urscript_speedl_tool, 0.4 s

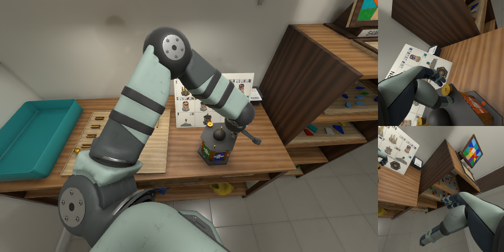R 402 262 81, 0 100 1, 55 -1 84, 81, tips 13 -10 103, 18 89 104, 3 90 105, -11 90 102. L 202 513 354, -1 100 1, -50 0 -87, 34, tips 12 -15 105, 20 -62 105, 6 -63 106, -8 -34 55. Base. Head 33 53. Camera 683, 0 80 60, 100 0 0

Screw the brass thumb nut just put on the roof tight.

speedl(in_tool([0.000, 0.000, 0.000, 0.00, 0.00, 0.00]), a=5) # right
rq_move(0) # right
set_thumb([0.000, 0.000, 0.000]) # right
set_index([0.000, 0.000, 0.000]) # right
set_middle([0.000, 0.000, 0.000]) # right
set_ring([0.000, 0.000, 0.000]) # right
speedl(in_tool([0.002, 0.000, 0.007, 0.00, 0.00, 0.07]), a=5) # left
rq_move(193) # left
set_thumb([0.000, -0.025, 0.000]) # left
set_index([0.000, 0.021, 0.000]) # left
set_middle([0.000, 0.015, 0.000]) # left
set_ring([0.000, 0.000, 0.000]) # left
set_base([0.000, 0.000, 0.000])
set_head([0.00, 0.00])
